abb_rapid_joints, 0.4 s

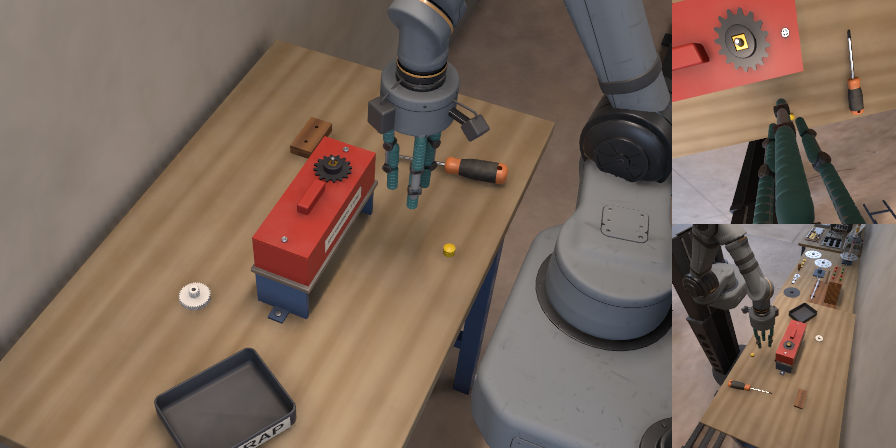R joints 81 -75 21 132 -8 31 -44, 357 -182 128, 0 0 -100, 50 -87 0, 38. Torso joints 801. Base. Camera 70 694 1059, 28 -61 -74, -91 -42 0
MoveAbsJ [80.9,-75.1,20.9,131.8,-7.7,31.5,-43.9], vmax, fine, tool0;
g_MoveTo 37.5;
Set_torso [801.2];
Set_base [0.0,0.0,0.0];

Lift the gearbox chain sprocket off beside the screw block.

MoveAbsJ [69.9,-66.2,19.4,115.1,-13.8,53.0,-47.6], vmax, fine, tool0;
